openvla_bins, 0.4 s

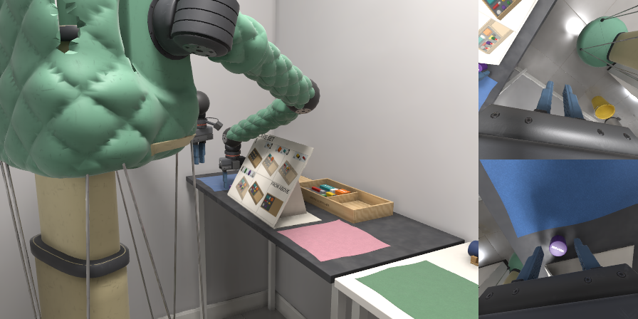R -27 109 1865, 1 98 22, 93 -8 35, 58. L -147 3 1567, 1 98 22, -62 17 -76, 20. Base. Camera 537, -1 -98 -21

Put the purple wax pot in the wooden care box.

128 131 129 129 128 128 133 128 128 128 128 128 128 46 128 128 128
